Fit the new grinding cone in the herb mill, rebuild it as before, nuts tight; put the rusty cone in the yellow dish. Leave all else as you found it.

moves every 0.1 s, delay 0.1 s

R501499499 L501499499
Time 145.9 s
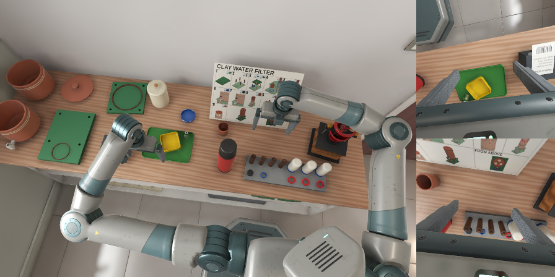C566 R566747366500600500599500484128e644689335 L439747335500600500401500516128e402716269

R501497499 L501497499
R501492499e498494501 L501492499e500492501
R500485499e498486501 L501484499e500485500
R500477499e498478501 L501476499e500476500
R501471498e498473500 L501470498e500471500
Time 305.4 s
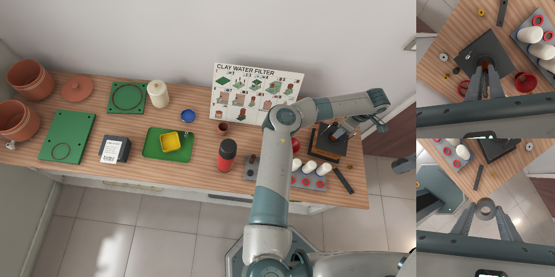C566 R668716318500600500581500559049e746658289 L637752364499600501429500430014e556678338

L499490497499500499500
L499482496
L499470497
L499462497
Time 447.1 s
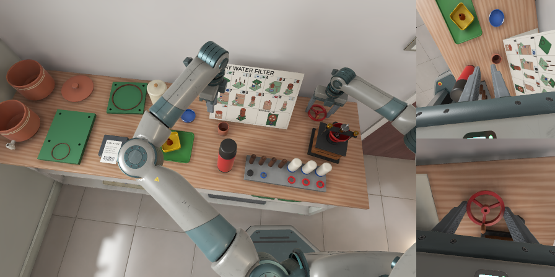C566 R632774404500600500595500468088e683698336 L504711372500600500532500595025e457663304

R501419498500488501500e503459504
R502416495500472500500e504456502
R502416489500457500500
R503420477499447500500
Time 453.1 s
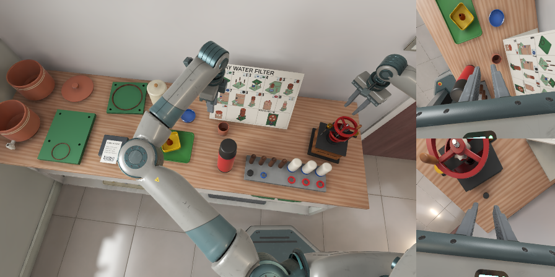C566 R653750390500600499439500579036e710685327 L504710372500600500532500595025e457663304

R500567499
R500550498
R500530498
R500513499
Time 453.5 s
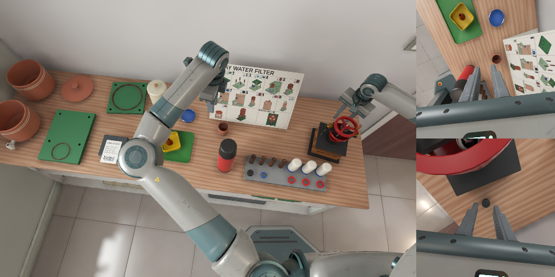C566 R653771390500600499434501575036e709696326 L504711372500600500532500595025e457663304

R500504499
hold
hold
hold
R501504499
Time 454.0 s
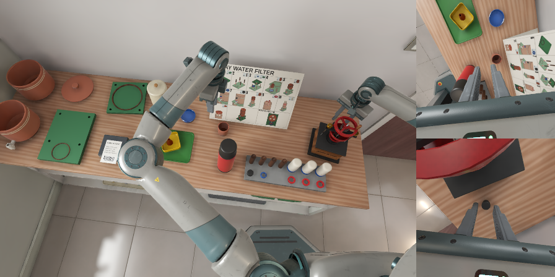C566 R653772390500600500434500575036e709697326 L504711372500600500532500595025e457663304

R500510499
R500517499e495505502
R500520500e494507502
R501517500e495508501
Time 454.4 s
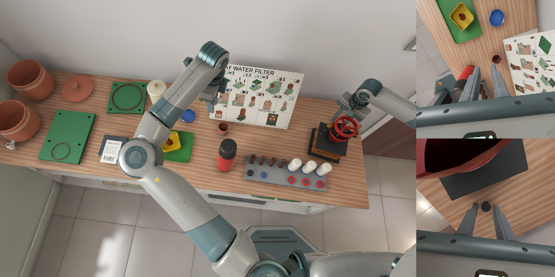C566 R653777390500600500434500575036e708698326 L504711372500600500532500595025e457663304

R501512499
R500506499
hold
hold
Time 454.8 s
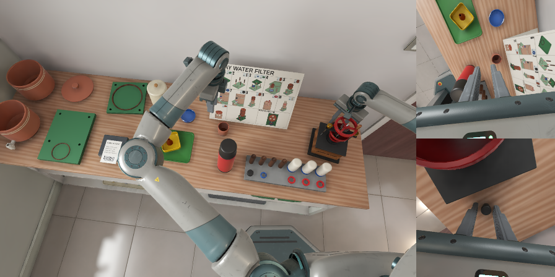C566 R653781390500600500434500575036e708700326 L504710372500600500532500595025e457663304

hold
R500499499500500500464
hold
hold
hold
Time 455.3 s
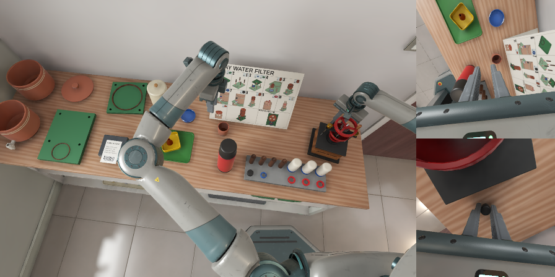C566 R653781390500600500434500575022e708700326 L504711372500600500532500595025e457663304

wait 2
R500491499
R500480499
R501462499
R501446499
R501432499
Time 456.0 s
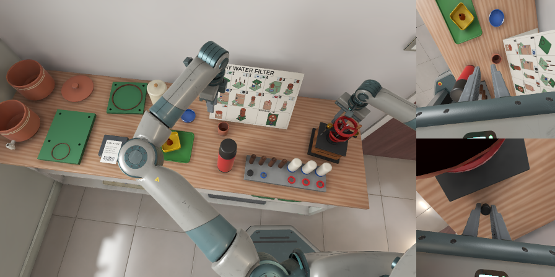C566 R653772390500600500434500575022e709695326 L504711372500600500532500595025e457663304

R500424499500497500500e501463504
R500423498500482500500e500459504
R499426498500464500500
R498429496499450500500
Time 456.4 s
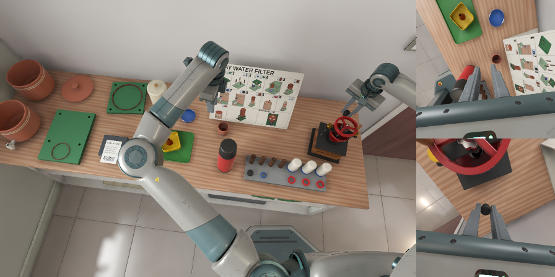C566 R653749390500600500429500571022e710685326 L504710372500600500532500595025e457663304

R496430493499444500500
R491435483500442500500
R485443473500441500500e498472499
R477463459500441500500e501482498
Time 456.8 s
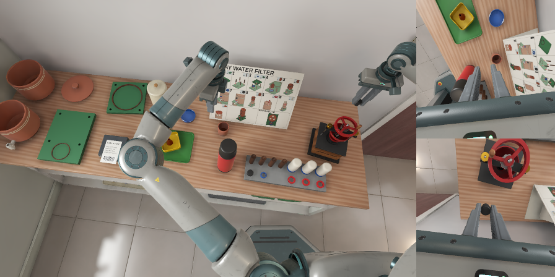C566 R650722386500600500400500504022e710670327 L504711372500600500532500595025e457663304

R471483449500442500500e504484496
R470504446499444500500e505492496
R473514451499450500500
R483521467498466500500
